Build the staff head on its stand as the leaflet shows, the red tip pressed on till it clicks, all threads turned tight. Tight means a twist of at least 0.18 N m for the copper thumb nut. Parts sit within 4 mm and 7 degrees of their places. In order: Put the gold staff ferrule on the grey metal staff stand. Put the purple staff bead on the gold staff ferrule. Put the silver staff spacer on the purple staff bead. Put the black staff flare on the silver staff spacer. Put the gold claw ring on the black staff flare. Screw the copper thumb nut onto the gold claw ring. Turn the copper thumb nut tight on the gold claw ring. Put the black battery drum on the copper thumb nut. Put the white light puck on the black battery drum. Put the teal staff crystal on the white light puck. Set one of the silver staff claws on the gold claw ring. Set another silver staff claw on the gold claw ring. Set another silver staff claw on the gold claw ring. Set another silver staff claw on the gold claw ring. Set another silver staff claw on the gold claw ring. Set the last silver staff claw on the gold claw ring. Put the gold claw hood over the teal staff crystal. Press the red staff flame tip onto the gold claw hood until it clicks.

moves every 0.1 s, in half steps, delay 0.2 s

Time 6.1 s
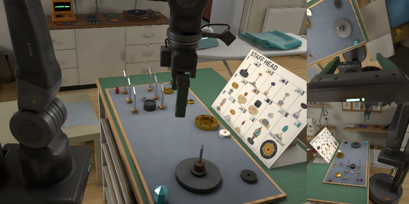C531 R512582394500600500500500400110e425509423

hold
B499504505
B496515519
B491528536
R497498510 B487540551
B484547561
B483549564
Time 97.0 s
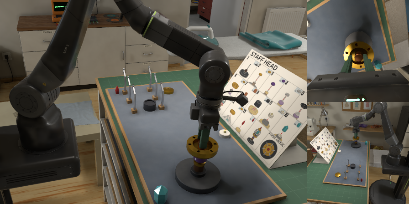C531 R536633423499600501509501400032e462525451

R496498502500380498500
R498498502502378498500
R498498502502378500500
R498498502500380500500
R498498502500380500500
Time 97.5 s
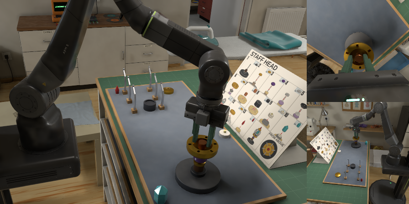C531 R536633423499600501597501475032e462525451

R496498500500380500500
R496498500500382498500
R498500500502390498500
R498500502502404500483
R498502502500428500500
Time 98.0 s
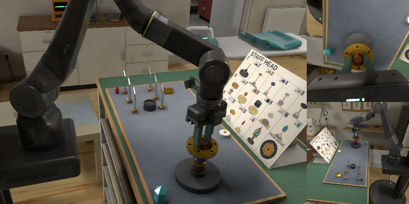C531 R536633423500600500568500574032e462525451

R496502502500454500500
R496500500500490500500
R500500504500526500500
R500500504500560500500
R498500504498586500500
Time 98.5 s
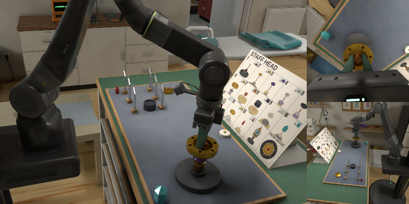C531 R535633423499600500541500591025e462525451

R498500502498606500500
R498500502498616500500
R498500502498622500500
R496500502500622500500
R496500502500620500500
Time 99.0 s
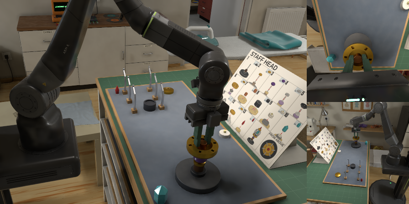C531 R536633423500600500596500527025e462525451

R494500502500620502500
R494500502500620502500
R492500502500620502500
R492500502500622502500
R490500503500622502500
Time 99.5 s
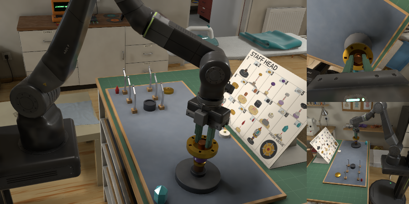C531 R536633423500600500558500419025e463525451

R490500503500620502500
R490500505500620502500
R490500505500622502500
R490500505500620502500
R490502507500620502500
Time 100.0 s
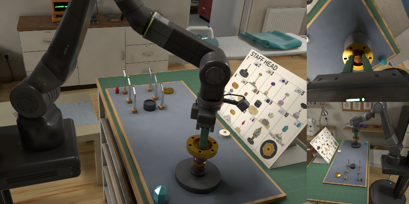C531 R537633422501600500462500407025e462525451

R492502508502620502500
R491500510502620502500
R491500510502620502500
R493500510502622502500
R493500510502622500500
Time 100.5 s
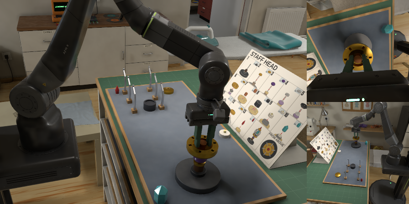C531 R536633422500600499400500504025e462525451

R495500510502620500500
R497500510502618500500
R497500510502610500500
R497500510502596498510
R500500508502572498507
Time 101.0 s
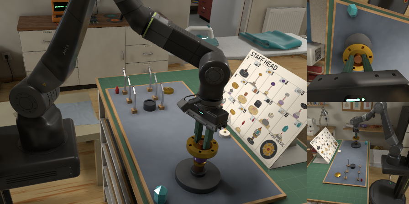C531 R535633422499600499457500590025e463526451

R500500508502548500500
R500500508500526500500
hold
hold
hold
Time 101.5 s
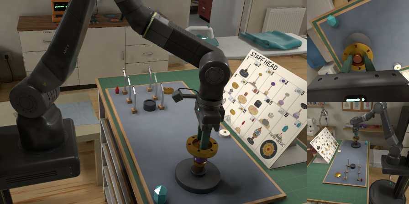C531 R536634423499600499496501600031e463526451

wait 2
R498498502502482500500
R498498502502462500500
R496494502502436500500
R496492502500414500500
R496492504500398498500
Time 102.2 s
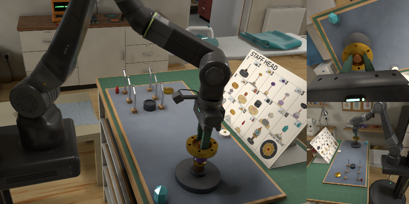C531 R536634423499600500478500597031e463526451

R496494504502386500500
R496494504502380500500
R496494504502380500500
R496494504502380500500
R496496502502380502500
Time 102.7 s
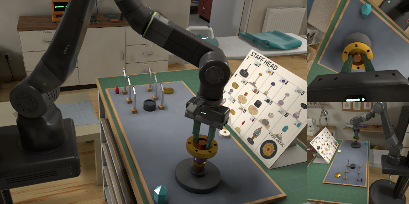C531 R536633423500600500406500535031e462525451

R496496502502380502500
R496496502502380500500
R498496500500380500500
R498498500500382500500
R498498502500382500500
